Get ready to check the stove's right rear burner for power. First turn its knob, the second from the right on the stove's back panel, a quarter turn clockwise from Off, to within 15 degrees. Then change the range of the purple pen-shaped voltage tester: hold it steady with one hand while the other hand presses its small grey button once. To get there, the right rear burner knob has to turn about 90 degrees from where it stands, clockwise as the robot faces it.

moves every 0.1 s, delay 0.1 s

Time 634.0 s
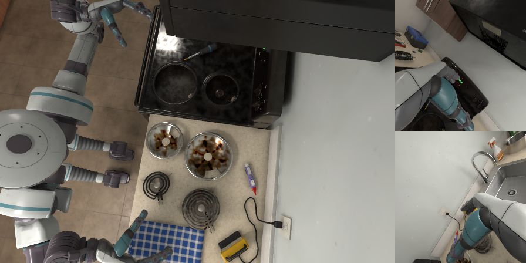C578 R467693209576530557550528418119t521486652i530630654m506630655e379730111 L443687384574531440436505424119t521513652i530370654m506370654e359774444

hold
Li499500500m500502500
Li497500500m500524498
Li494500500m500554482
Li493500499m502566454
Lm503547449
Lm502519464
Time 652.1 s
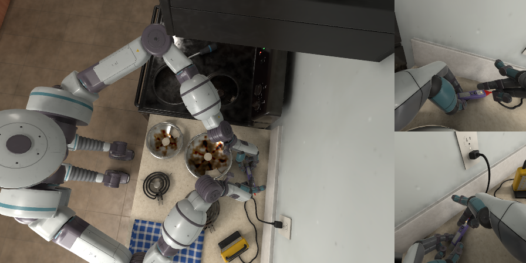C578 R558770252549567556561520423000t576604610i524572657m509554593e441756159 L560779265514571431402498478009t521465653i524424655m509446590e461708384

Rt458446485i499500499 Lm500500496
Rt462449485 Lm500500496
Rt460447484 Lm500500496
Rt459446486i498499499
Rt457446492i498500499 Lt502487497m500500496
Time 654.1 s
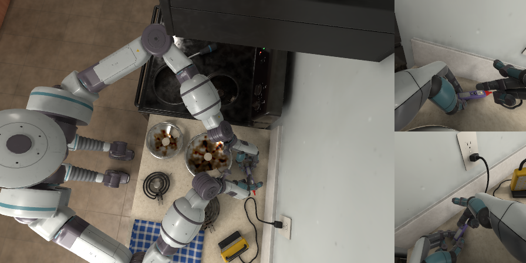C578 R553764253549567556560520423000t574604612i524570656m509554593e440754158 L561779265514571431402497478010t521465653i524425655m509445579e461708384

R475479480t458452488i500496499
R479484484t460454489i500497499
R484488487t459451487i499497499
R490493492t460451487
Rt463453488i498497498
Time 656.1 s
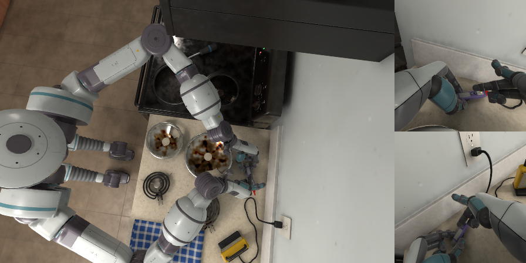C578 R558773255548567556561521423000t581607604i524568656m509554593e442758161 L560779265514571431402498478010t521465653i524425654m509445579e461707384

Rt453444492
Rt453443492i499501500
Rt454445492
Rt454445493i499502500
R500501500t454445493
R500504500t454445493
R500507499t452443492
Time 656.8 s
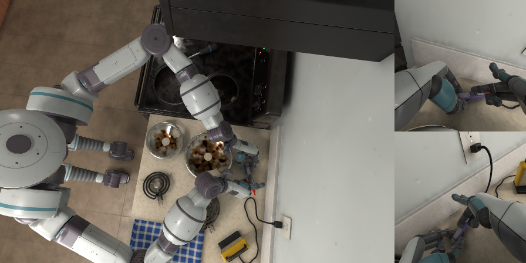C578 R558774255549567556561520423000t581607604i524569656m509554593e442759161 L560779265514571431402498478010t521465653i524425654m509445579e461708384

R500508499t452443491
R500507500t453445493i500502500
R500505500t453445493
R500503500t453446493i500499499
R500497501t451445494i500496499
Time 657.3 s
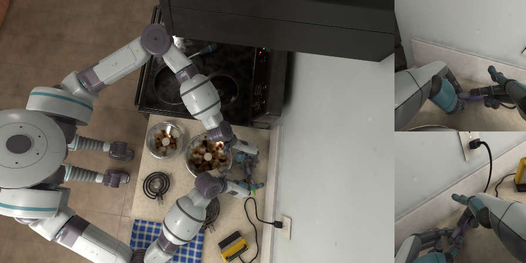C578 R558777255549567556561520423000t581607604i524569656m509554593e441760161 L560779265514571431402498478010t521465653i524424655m509445579e461708384

R500489501t451446494i501494499
R499480500t454449494i501493498 Lt503487497i501510498m500499500
R495475496t458452490i501496499
R486473489t459453488i501496499
R478473482t459453488i500497499
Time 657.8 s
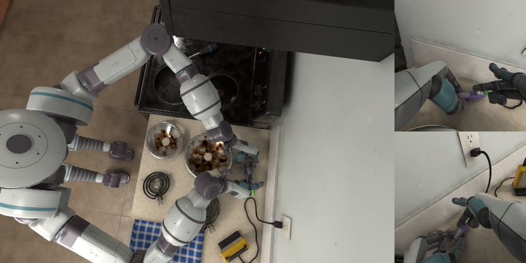C578 R556768254549567556561520423000t574604612i524568656m509554593e441755159 L560779265514571431402498478010t522464653i523424655m509444579e461708384

R475477479t458452488
R476481482t460454489
R481486486t461454489i500496499
R487490489t460452487i499496499
R493495494t462454489
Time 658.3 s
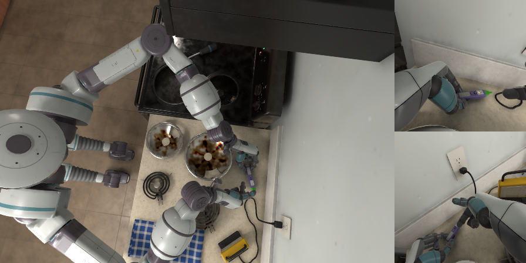C578 R544758245549567556560520423000t573604613i524568656m509554593e434752149 L560779265514571431402498478010t522464653i523423655m509444579e461708384

Rt463453488i498496499
Rt461451488 Lt501489497i502512496
Rt463452489i497496499
Rt464453489i497495498
R500500500t461450489i496496498 Li502510497
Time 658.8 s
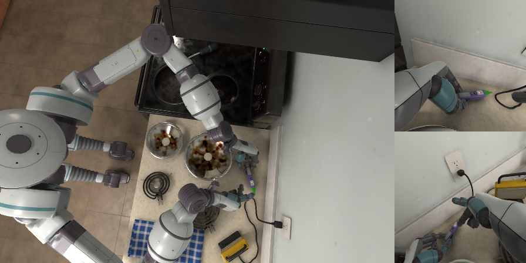C578 R543757244549567556561520423000t578606607i524570656m509554593e434751149 L560779265514571431402498478010t522464653i524424655m509444579e461708384

Rt459449494i496496498 Lt501494499i501505499
Rt458448496i496497499 Lt501500500i499500500
Rt458447495 Lt500501500i499500500
Rt458447495i496498499 Lt500501500i500499500
Rt458446494i497498499 Lt500501500
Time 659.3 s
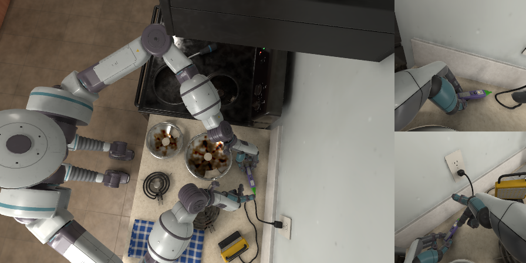C578 R543757244549567556561520423000t581607604i524570656m509554593e434751149 L560779265514571431402498478012t522466653i523423655m509444579e461708384

Rt457446494 Lt500501500i500499500
Rt457446494i498497499 Lt500505500i499495499m500500501
Rt457446494i498498499 Lt499509500i498489499m500502505
Rt457446494i498497499 Lt499510500i498488500m500504507
Rt454444493i498498500 Lt500508500i499490500m500500507
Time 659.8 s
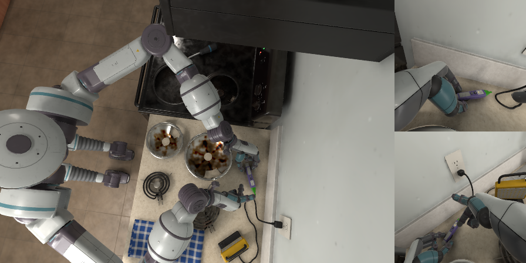C578 R543757244549567556561520423000t581608604i524570656m509554593e434751149 L560779265514571431402498478025t521474653i522412655m509446583e461708384

Rt454444492 Lt500504500m500500508
Rt456446494i499498499 Lt500501500m500499507
Rt455445493i499498499 Lt500499500
Rt455445494
R495495495499500499500t453443492i499501499 L500494500
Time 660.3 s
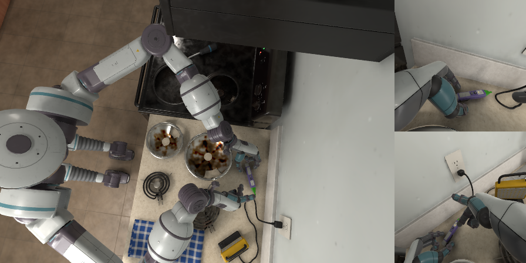C578 R543757244549567556561520423000t581607603i524570656m509554593e434751149 L560779265514571431402498478030t522477653i522407655m509446592e461708384

R486488488498501496500t453443492 L500484500
R476480479498501492500t454445493i499502500 L498473503500499500500
R469474473497501490500t454445494 L494465508499498500500
R468472472497501490500t454444492 L482463509498494499500
R470474475497501491500t452443492e471490472 L468466506496488497500
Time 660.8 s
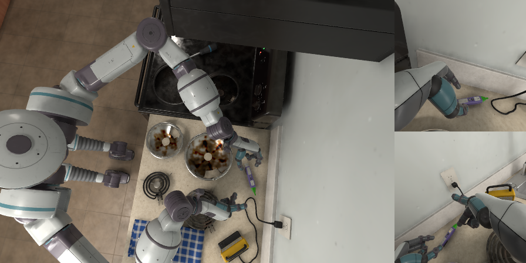C578 R531746233559562552561508421000t581607604i524571656m509554593e423749137 L557765268517569430403498474030t522477653i522407655m509446593e456700389

R475480480498501493500t452443492 L459469504495484496500
R481484484498501494500t453445493 L456470502494484496500
R489490489t451443492 L458472500494485496500
R496496495500500499500t453445493i500501500 L461477499495486497500e496497504
Rt452443492 L468481499496488498500e501506501
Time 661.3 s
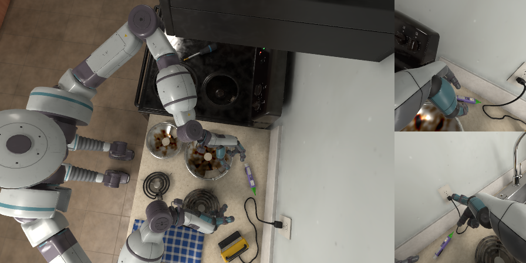C578 R522738225565557550560500420000t581607604i524571656m509554593e414746129 L536749269542560432415500448030t522477653i522407655m509446593e451699397

Rt451443492 L476485500497490498500e503507499
Rt453444492 L485492500498494499500
Rt453444493 L493496499
Rt453445493
Rt453445493
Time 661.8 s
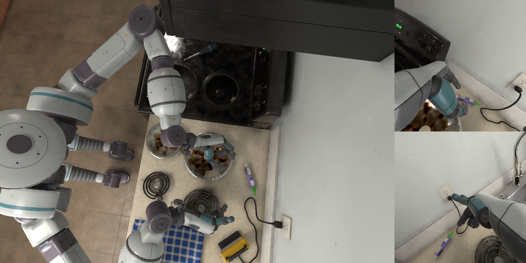C578 R523738225565557550560501420000t581607604i524571656m509554593e414746129 L529744270550557434420500440030t522477653i522407655m509446593e451701397

Rt451443492
Rt451443491
Rt452445493
Rt453445493
Rt451443492
Rt452445493
Rt455445490
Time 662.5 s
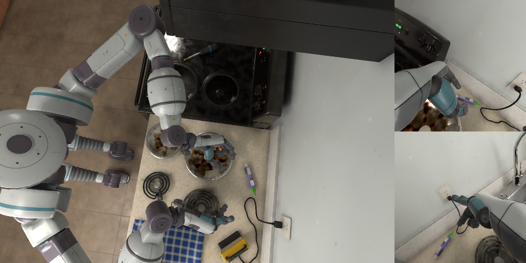C578 R523738225565557550560501420000t576604610i524572657m509554593e414746129 L529744270549557434420500440030t522477653i522407655m509446593e451701397

Rt460448486i500500499
Rt457446486i499500499
Rt456446492i499500499
Rt455446493
Rt453443492
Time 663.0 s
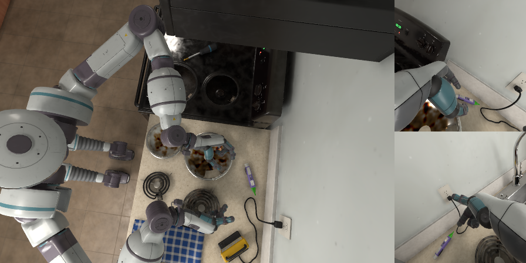C578 R523738225565557550560501420000t581607604i524571656m509554593e414746129 L529744270549557434420500440030t522477653i522407655m509446593e451701397

Rt452443492
Rt454445493
